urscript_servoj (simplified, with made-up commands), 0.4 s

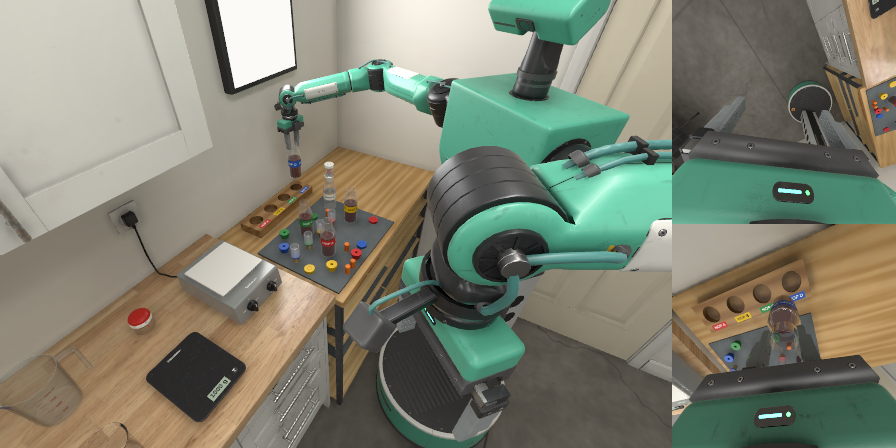R joints 60 86 -71 74 -89 80 -134, 472 -739 289, 0 1 -100, -85 -53 0, 38. L joints -24 127 29 95 123 -87 21, 542 449 589, 0 0 -100, 0 -100 0, 110. Torso joints 885. Base. Camera 689 583 932, -23 -74 -64, -95 30 -1
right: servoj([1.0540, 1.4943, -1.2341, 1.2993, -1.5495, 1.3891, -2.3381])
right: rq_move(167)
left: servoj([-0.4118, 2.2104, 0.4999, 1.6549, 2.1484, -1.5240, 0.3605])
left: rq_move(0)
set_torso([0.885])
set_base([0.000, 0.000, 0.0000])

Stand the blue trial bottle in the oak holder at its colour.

right: servoj([1.0268, 1.4129, -1.3247, 1.0622, -1.4964, 1.2759, -2.5059])
right: rq_move(191)
left: servoj([-0.4120, 2.2071, 0.4978, 1.6574, 2.1457, -1.5219, 0.3603])
set_torso([0.887])
set_base([0.000, 0.000, 0.0005])
